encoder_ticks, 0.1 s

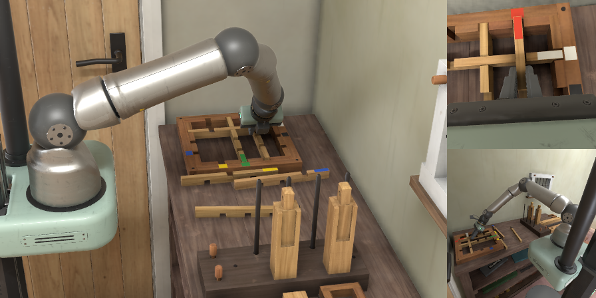R joints -5 70 41 86 -7 18 113, 532 442 37, -1 62 -79, 100 1 0, 12. Torso joints 584. Base. Camera 157 -1336 1041, 14 85 -51, 99 -15 1
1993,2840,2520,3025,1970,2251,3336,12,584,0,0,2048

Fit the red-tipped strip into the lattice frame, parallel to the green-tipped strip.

1991,2847,2518,3022,1970,2249,3333,0,584,0,0,2048
